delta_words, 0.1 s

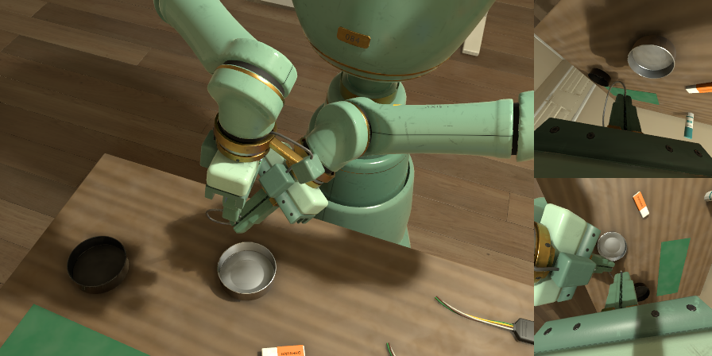R -43 566 404, -14 99 -6, -28 -10 -96, 2. L -35 638 430, -70 67 -25, 51 21 -84, 2. Camera 1560, 0 78 63, 100 0 0

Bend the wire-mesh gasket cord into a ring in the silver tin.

R right 1 down 8 near 2 tipaway 6 ccw 11 tipleft 7 close 1 L right 1 down 5 away 8 tipaway 4 cw 2 tipright 2 close 2
